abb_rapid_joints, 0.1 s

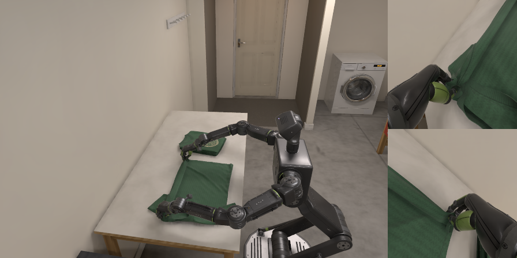R joints 88 39 -101 61 -110 33 -148, 716 -289 33, 21 2 -98, 97 8 21, 0, tips 17 50 120, 27 59 126, 4 56 124, -12 52 122, -28 54 109. L joints 75 35 -72 50 90 -42 -25, 715 265 30, 21 -4 -98, -84 50 -20, 0, tips 16 -43 122, 16 -60 125, 3 -56 125, -13 -51 122, -27 -53 109. Torso joints 317. Base. Camera 276 1284 1201, 20 -85 -49, -98 -19 -6
T_ROB_R: MoveAbsJ [87.6,38.9,-100.7,60.9,-110.1,32.9,-147.8], vmax, fine, tool0;
T_ROB_R: g_MoveTo 0.0;
T_ROB_R: Set_thumb [17.2,49.8,120.4];
T_ROB_R: Set_index [26.9,58.8,125.8];
T_ROB_R: Set_middle [4.2,55.6,124.1];
T_ROB_R: Set_ring [-12.3,52.0,121.8];
T_ROB_R: Set_little [-27.6,53.8,109.0];
T_ROB_L: MoveAbsJ [75.2,35.1,-72.2,50.2,89.5,-42.1,-24.8], vmax, fine, tool0;
T_ROB_L: g_MoveTo 0.0;
T_ROB_L: Set_thumb [15.5,-43.4,122.0];
T_ROB_L: Set_index [16.0,-59.6,125.3];
T_ROB_L: Set_middle [2.9,-55.5,124.9];
T_ROB_L: Set_ring [-12.9,-51.5,121.8];
T_ROB_L: Set_little [-27.1,-53.1,108.8];
Set_torso [316.6];
Set_base [0.0,0.0,0.0];

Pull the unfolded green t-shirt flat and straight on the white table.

T_ROB_R: MoveAbsJ [87.4,38.5,-100.6,60.2,-109.0,33.2,-149.0], vmax, fine, tool0;
T_ROB_R: Set_thumb [19.4,72.6,107.0];
T_ROB_R: Set_index [20.0,38.2,116.8];
T_ROB_R: Set_middle [4.6,48.5,120.6];
T_ROB_R: Set_ring [-12.3,52.7,121.8];
T_ROB_L: MoveAbsJ [75.1,34.7,-72.0,49.2,89.9,-42.8,-25.4], vmax, fine, tool0;
T_ROB_L: Set_thumb [19.3,-70.9,106.9];
T_ROB_L: Set_index [19.6,-38.7,117.0];
T_ROB_L: Set_middle [4.7,-46.8,120.7];
T_ROB_L: Set_ring [-12.9,-52.3,121.8];
T_ROB_L: Set_little [-27.5,-53.6,108.9];
Set_base [0.3,0.0,0.0];
